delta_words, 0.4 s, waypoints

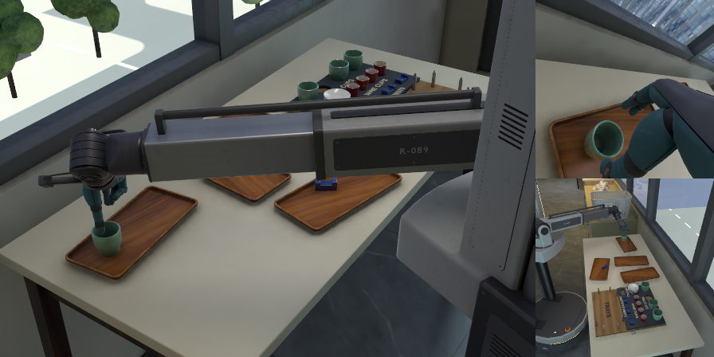R -341 830 1125, 0 100 0, -14 0 99, 76, tips 15 2 122, 24 93 122, 7 93 123, -9 32 78, -18 32 70. Base. Camera 1755, -1 56 83, 100 2 0

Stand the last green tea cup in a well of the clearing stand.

R down 9 away 1 tipaway 0 open 1t500499500i500500500m500500500r500500499l500500500 B500500500
